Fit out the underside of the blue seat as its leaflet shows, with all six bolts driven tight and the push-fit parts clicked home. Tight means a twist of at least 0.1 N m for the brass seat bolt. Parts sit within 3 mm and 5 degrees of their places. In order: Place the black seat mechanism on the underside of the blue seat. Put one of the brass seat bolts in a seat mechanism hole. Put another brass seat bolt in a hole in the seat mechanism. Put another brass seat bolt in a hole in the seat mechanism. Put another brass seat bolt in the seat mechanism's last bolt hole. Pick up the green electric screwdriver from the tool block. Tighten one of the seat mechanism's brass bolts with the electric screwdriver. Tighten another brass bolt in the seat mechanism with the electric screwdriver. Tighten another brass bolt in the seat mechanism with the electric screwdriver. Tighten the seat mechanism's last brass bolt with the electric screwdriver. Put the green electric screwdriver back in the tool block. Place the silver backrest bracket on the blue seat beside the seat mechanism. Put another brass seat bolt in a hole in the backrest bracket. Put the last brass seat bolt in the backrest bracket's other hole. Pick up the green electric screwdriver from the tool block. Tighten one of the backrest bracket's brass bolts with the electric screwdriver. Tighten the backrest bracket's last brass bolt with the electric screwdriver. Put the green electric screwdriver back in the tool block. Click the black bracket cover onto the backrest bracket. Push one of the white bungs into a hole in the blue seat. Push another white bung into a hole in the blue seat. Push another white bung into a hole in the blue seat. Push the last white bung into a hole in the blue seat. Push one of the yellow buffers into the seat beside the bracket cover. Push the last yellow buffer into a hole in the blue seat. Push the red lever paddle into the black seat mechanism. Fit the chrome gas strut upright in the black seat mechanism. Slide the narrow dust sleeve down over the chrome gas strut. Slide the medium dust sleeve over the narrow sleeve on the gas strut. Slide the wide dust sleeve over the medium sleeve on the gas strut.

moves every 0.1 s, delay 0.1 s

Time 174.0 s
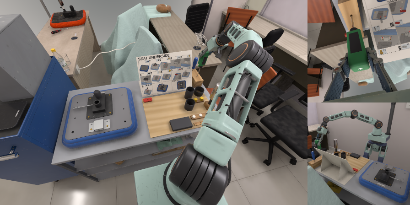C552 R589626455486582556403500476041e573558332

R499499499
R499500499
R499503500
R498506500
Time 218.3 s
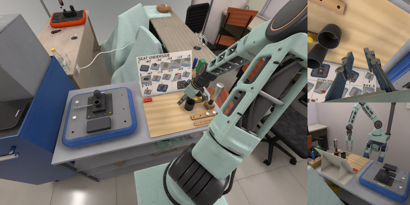C552 R550658375475595520436499424033e573524304

R554508493500504499500
R554510492500504499500
R553512493500504499500
R552517493500504500500
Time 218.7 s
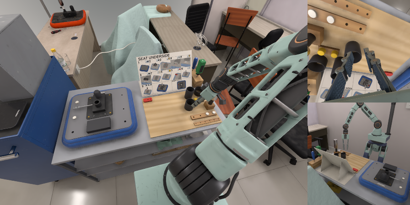C552 R573661371477595521431500427033e584529299

R547522494500503500500
R535525495500503500500
R521524497
R511520499500502499500
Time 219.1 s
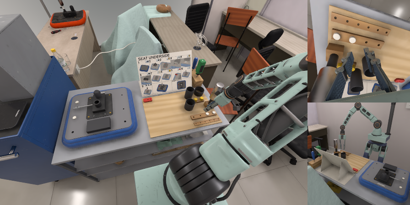C552 R591671369477595522428499431033e593539298

R503510500
hold
hold
hold
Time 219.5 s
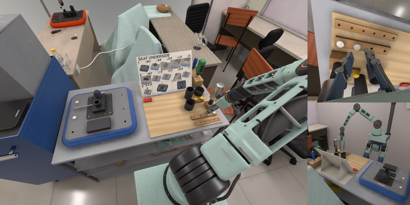C552 R593675369478595522427499431033e594541299

R500509500
R501517501
R501517501
R500512500
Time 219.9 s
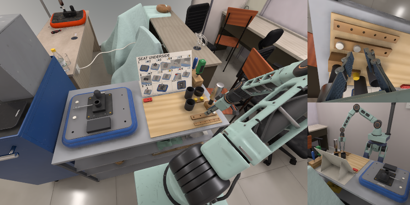C552 R593679369478595522427499432033e595544300

R499506499
hold
R500500500
R500500500500500500479
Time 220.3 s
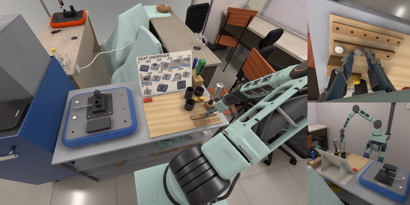C552 R593682369478595522427499432033e596545301

hold
hold
hold
hold
